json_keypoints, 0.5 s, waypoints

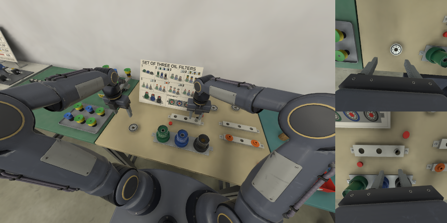R 454 -33 116, 0 0 -100, 10 -100 0, 40. L 354 350 151, 0 0 -100, 0 -100 0, 77. Base. Camera 47 21 621, 62 16 -77, 25 -97 0
{"right": {"points": [454.2, -32.2, 235.8, 450.9, -2.6, 115.7, 456.8, -62.6, 115.9]}, "left": {"points": [353.5, 350.1, 271.4, 353.6, 301.9, 151.4, 353.4, 398.6, 151.5]}, "base": [0.0, 0.0, 0.000]}

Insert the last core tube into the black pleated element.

{"right": {"points": [503.6, -56.1, 208.9, 501.1, -25.8, 89.0, 506.9, -85.8, 88.9]}, "left": {"points": [353.4, 350.8, 271.2, 353.3, 302.5, 151.2, 353.3, 399.1, 151.2]}, "base": [0.0, 0.1, 0.000]}
